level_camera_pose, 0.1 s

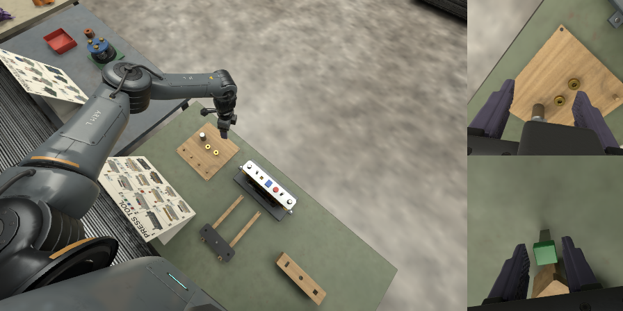R 337 876 -321, 0 100 0, -100 0 -9, 40. L -33 777 436, 0 100 0, -24 0 -97, 72. Base. Camera 938, 0 93 36, 100 0 0
R584719170500600500400500491040 L492694359500600500476500403072 B500500500

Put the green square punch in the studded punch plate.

R584719170500600500400500491003
